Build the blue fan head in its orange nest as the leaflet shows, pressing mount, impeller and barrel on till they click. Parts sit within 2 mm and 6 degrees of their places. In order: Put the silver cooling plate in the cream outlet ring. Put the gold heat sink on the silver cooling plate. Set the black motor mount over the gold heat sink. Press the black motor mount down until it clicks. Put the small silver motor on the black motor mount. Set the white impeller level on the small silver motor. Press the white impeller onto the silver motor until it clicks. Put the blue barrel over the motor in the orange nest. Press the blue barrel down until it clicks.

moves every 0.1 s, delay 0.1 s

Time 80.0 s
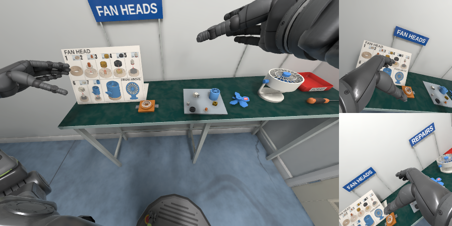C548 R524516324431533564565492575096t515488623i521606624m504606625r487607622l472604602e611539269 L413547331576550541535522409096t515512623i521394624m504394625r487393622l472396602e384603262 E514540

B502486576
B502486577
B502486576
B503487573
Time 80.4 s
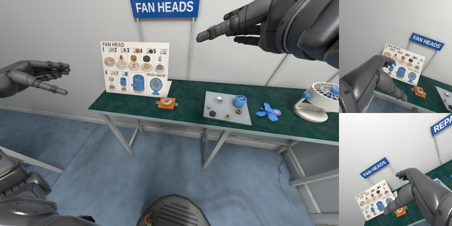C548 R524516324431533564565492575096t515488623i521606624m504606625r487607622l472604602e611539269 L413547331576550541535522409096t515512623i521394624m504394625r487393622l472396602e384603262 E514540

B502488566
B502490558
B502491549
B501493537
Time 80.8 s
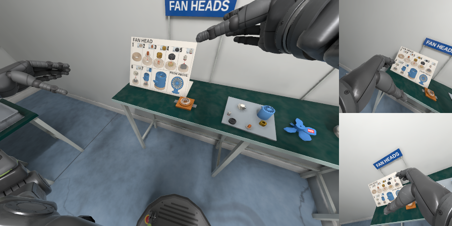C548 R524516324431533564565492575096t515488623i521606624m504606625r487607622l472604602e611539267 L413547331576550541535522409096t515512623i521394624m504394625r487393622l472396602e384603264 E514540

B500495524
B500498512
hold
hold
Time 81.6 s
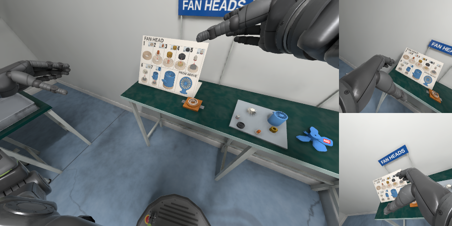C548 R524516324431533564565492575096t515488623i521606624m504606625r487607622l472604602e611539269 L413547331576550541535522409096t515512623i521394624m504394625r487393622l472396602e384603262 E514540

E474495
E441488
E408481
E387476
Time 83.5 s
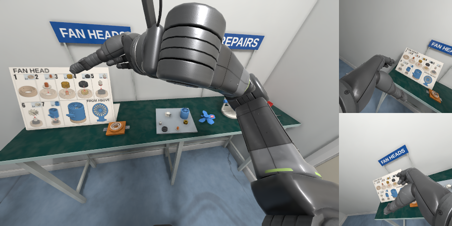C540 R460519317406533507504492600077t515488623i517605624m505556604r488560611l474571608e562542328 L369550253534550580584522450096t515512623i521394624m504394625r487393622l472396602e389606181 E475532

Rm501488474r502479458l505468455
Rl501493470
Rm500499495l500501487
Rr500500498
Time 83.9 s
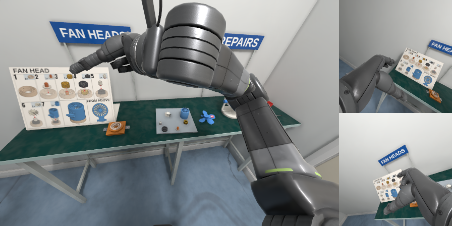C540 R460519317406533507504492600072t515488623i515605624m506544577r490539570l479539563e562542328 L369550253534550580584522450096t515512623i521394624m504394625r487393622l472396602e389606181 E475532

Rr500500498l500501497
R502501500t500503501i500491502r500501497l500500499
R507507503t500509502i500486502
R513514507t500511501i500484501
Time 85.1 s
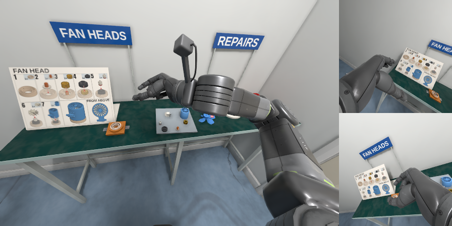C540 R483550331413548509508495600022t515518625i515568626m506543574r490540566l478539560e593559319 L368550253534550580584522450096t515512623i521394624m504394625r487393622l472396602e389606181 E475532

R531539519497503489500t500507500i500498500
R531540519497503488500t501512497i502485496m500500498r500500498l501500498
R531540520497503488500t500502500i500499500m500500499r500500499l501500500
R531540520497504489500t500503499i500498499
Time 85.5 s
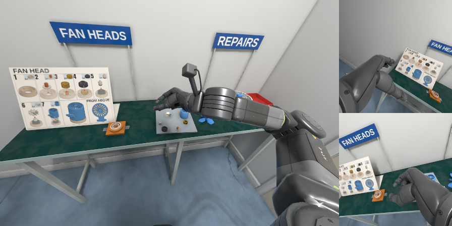C540 R494565338421560510511498599008t516528623i516559624m506543573r490540565l479539559e603562312 L368550253534550580584522450096t515512623i521394624m504394625r487393622l472396602e389606181 E475532

R531539520498504489500t500513496i501490496m500500499r500500499l500500499
R530540519498503490500t499501501i499504501m500500501r500500501l500501500
R530540519497503490500i499507502l500500501
R531540520497503491500r500500501l500500501
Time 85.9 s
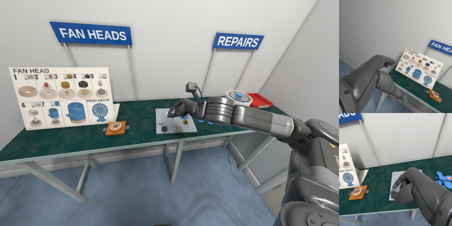C540 R507583346431571511515499599003t515533623i516559624m506543573r490540566l479539559e612563303 L368550253534550580584522450096t515512623i521394624m504394625r487393622l472396602e389606181 E475532

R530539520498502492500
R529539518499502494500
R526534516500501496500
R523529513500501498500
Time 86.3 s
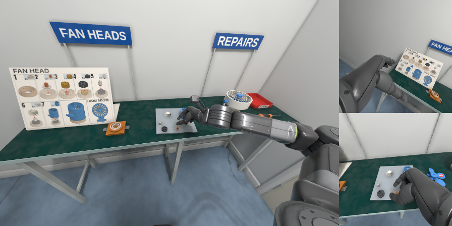C540 R519599354439578511518500598011t514529625i515565625m506544574r490540566l478539560e618563297 L368550253534550580584522450096t515512623i521394624m504394625r487393622l472396602e388606181 E475532

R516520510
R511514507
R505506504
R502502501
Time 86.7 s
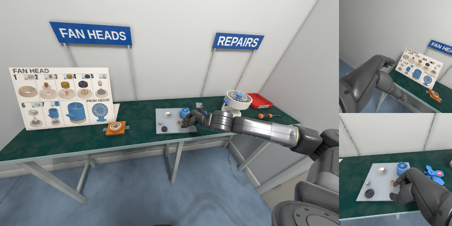C540 R525607358440579512518500598011t514528625i515565625m506544574r490540566l478539560e620562293 L368550253534550580584522450096t515512623i521394624m504394625r487393622l472396602e388606181 E475532

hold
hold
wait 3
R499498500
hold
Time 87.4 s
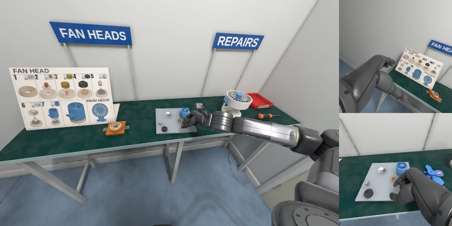C540 R525608358440579512519500598011t514528625i515565625m506544574r490540566l478539560e620562293 L368550253534550580584522450096t515512623i521394624m504394625r487393622l472396602e388606181 E475532

R500499500
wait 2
R500499503499503500500
R500498506499508499500
R499498508499513499500
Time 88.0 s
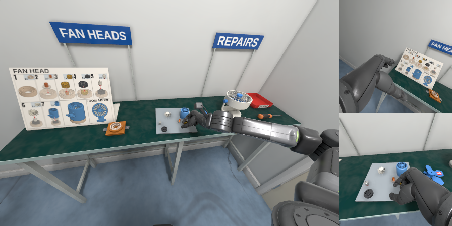C540 R525607359440579512520500598011t514528625i515565625m506544574r490540566l478539560e620562293 L368550253534550580584522450096t515512623i521394624m504394625r487393622l472396602e388606181 E475532

R498498507499516498500e487505517
R498499506499517498500e485507518
R499498505499518498500
R499499504499519498500
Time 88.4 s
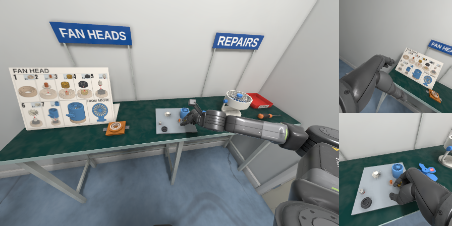C540 R525607362446581525543501590011t514528625i515565625m506544574r490540566l478539560e613566301 L368550253534550580584522450096t515512623i521394624m504394625r487393622l472396602e389606181 E475532

R499498504499518498500
R498498505499518499500
R499499505499518499500
R499499504499518498500
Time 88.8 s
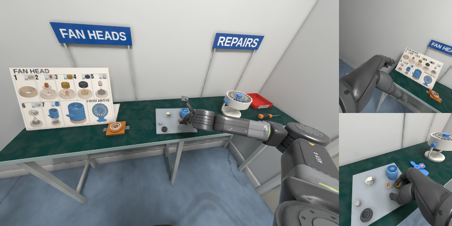C540 R525607364455582535562501578011t514528625i515565625m506544574r490540566l478539560e607570307 L368550253534550580584522450096t515512623i521394624m504394625r487393622l472396602e389606181 E475532

R499498504498518498500
R498498505498518498500
R498499506499518498500e473502518
R498499507499516498500e476496516
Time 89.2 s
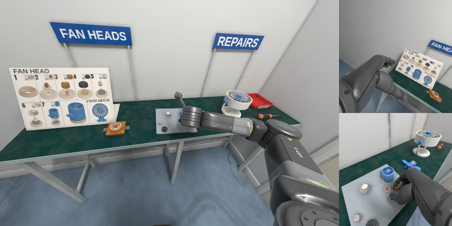C540 R525606367467584543580501559011t514528625i515565625m506544574r490540566l478539560e597574314 L368550253534550580584522450096t515512623i521394624m504394625r487393622l472396602e389606181 E475532

R499497508499514499500e480491513
R500498506499509499500e488493508
R501499503e494496504
hold
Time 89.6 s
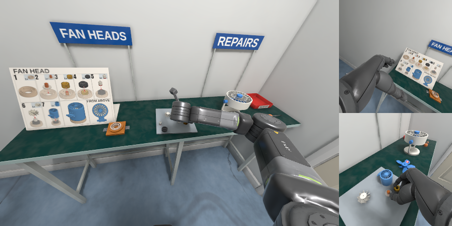C540 R525606370478585548591500542011t514528625i515565625m506544574r490540566l478539560e588571320 L368550253534550580584522450096t515512623i521394624m504394625r487393622l472396602e389606181 E475532

hold
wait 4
R502500500
hold
hold
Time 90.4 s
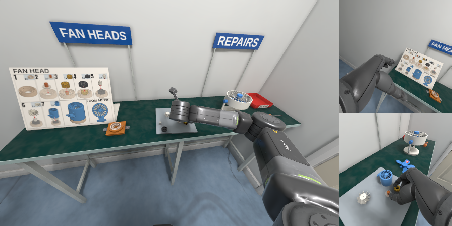C540 R525606370478585548591500542011t514528625i515565625m506544574r490540566l478539560e588571320 L368550253534550580584522450096t515512623i521394624m504394625r487393622l472396602e389606181 E475532

hold
R498504504501497500500e501496500
R497510508501495500500e502494500
R497515510500494500500e503497499
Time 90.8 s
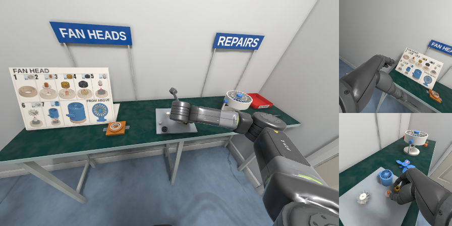C540 R524607371477585548589499545011t515528625i515565625m506544574r490540566l478539560e589570320 L368550253534550580584522450096t515512623i521394624m504394625r487393622l472396602e389606181 E475532

R497517509499494501500
R498514505500496501500
R499510502
R500505500
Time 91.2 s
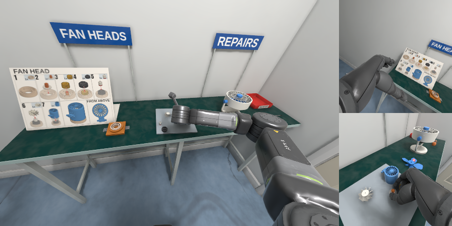C540 R523614374473585546586500550011t514528625i515565625m506544574r490540566l478539560e589571319 L368550253534550580584522450096t515512623i521394624m504394625r487393622l472396602e389606181 E475532

R500502499500500500500
hold
hold
R501499500t501505500i500497500
Rt500507500i500495500
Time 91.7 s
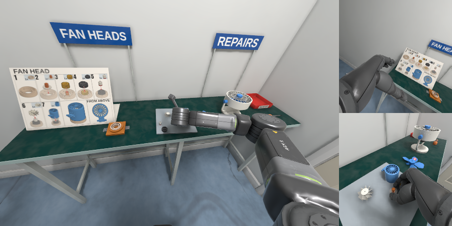C539 R523615374473585546586500551011t514528625i515565625m506544574r490540566l478539560e589571319 L368550253534550580584522450096t515512623i521394624m504394625r487393622l472396602e389606181 E475532

Rt500507500i500495500
R501499500t500506500i500495500
Rt500506499i500495500
R501499500t501504499i501496499
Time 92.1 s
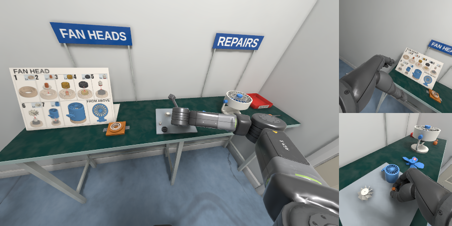C539 R523615374473585546586500551002t515535625i515560626m506544574r490540566l478539560e589571319 L368550253534550580584522450096t515512623i521394624m504394625r487393622l472396602e389606181 E475532

Rt501508497i502492497m500500498r500500498l500500498
Rt501512495i502489495m500500497r500500497l501500497
R501498500m500500497r500500497
R500491500t501513496i501489496m500500497r500500497l501501497
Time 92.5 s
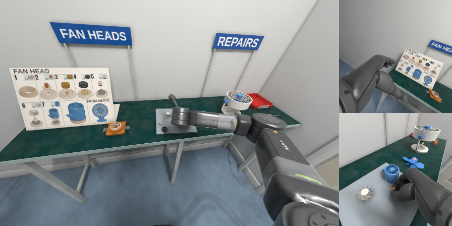C540 R523615374473585546586500551000t515536625i516559625m506544573r490540564l478539558e589571319 L368550253534550580584522450096t515512623i521394624m504394625r487393622l472396602e389606181 E475532

R498483499m500500497r500500497
R487479497500498500500m500500497r500500497l501500498
R475480494500497500500t502512496m500500497r500500497l500500498e482489511
R462486492500494500500e474487514
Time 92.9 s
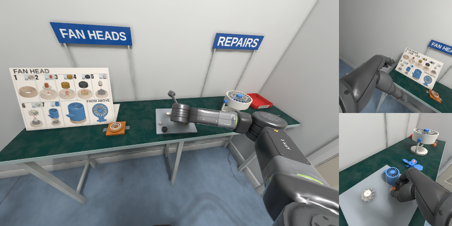C539 R519609374472585545585500552000t515537624i516559625m506544569r490540561l479540555e585568322 L368550253534550580584522450096t515512623i521394624m504394625r487393622l472396602e389606181 E475532

R454492491500490500500m500500497r500501497l500500498e469486514
R450496490500487500500e468487512
R450497489500486500500m500500497l500501498e469492510
R451497489500484500500
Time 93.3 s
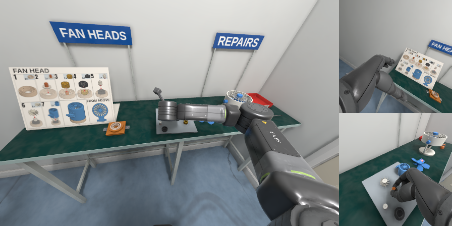C540 R503606370467585542579500562000t515537624i516559625m506544566r490540558l479540553e576564326 L368550253534550580584522450096t515512623i521394624m504394625r487393622l472396602e389606181 E475532

R450497490500483500500m500501498r500501499
R451496490500483501500
R450497490500483501500
R451497490500483500500m500500499r499501499l500501499
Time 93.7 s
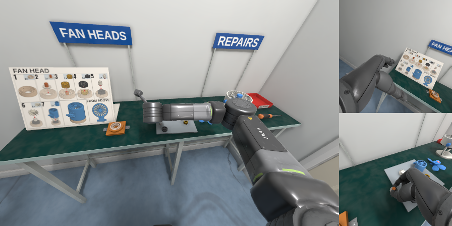C540 R478605365458585531560500580000t515537624i516559625m506545563r490541557l478541551e561563329 L368550253534550580584522450096t515512623i521394624m504394625r487393622l472396602e389606181 E475532

R451496490500483500500
R450496490500484501500
R450497490500486501500
R451498490500488501500
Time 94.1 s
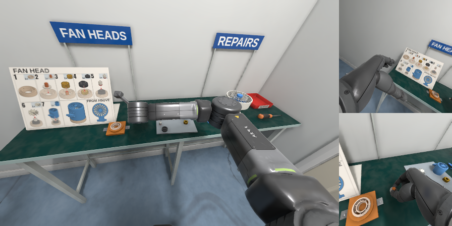C540 R460604361452585522542500591000t515537624i516559625m506545563r490542556l478542551e551562329 L369550253534550580584522450096t515512623i521394624m504394625r487393622l472396602e389606181 E475532

R454499490500490501500
R461504491501493500500
R471510493501496500500
R485514496
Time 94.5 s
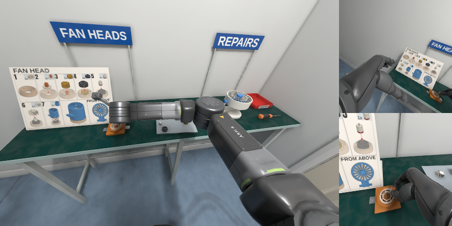C540 R440604357450585515528500596000t515537624i516559625m506545563r490542556l478542551e537563328 L369550253534550580584522450096t515512623i521394624m504394625r487393622l472396602e389606181 E475532

R496514499
R501508500
hold
hold
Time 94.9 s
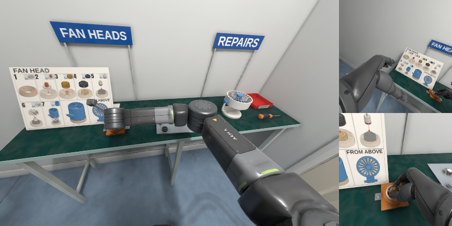C540 R436610356449585514527500596000t515537624i516559625m506545563r490542556l478542551e533566326 L369550253534550580584522450096t515512623i521394624m504394625r487393622l472396602e389606181 E475532

hold
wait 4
R502499498
R502500497
R501501497
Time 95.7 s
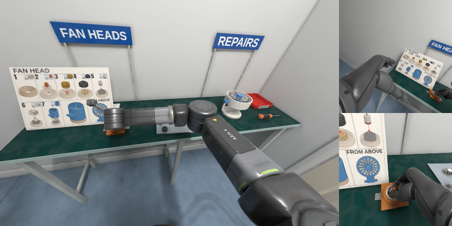C540 R436610356449585514527500596000t515537624i516559625m506545563r490542556l478542551e533566327 L369550253534550580584522450096t515512623i521394624m504394625r487393622l472396602e389606181 E475532

R501503499
R501504499
R501504500
R501503500
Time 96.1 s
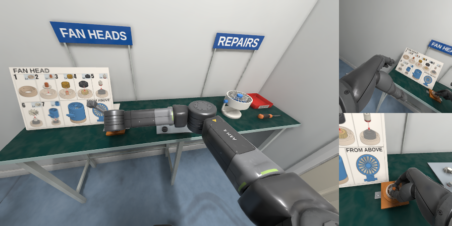C540 R436612355449585514527500596000t515537624i516559625m506545563r490542556l478542551e533567326 L369550253534550580584522450096t515512623i521394624m504394625r487393622l472396602e389606181 E475532

R501503500
R501501499
hold
hold
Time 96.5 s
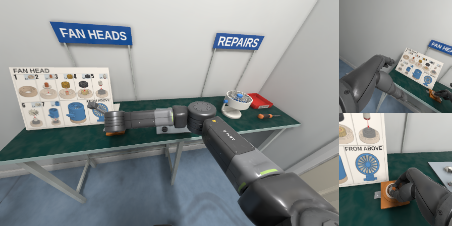C540 R436613355449585514527500596000t515537624i516559625m506545563r490542556l478542551e532567326 L369550253534550580584522450096t515512623i521394624m504394625r487393622l472396602e389606181 E475532

Rt501509497i501491497r500501500
R501498499t500503499i500497499
Rt500499500i500501500r500499500
Rt500498500i500501500r500499500
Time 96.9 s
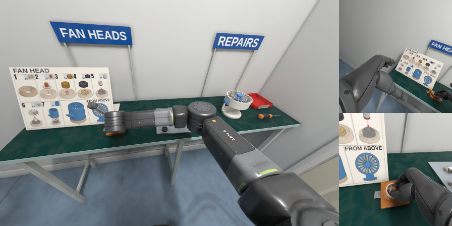C540 R436613355449585514527500596000t515537624i516560625m506545563r490543556l478542551e533567326 L369550253534550580584522450096t515512623i521394624m504394625r487393622l472396602e389606181 E475532

R501496499t500497500i500502500
R501494499t500496500i500502500
R501491500i500502500
R501490500t500496500i500501500m500500502r500500502l500499501
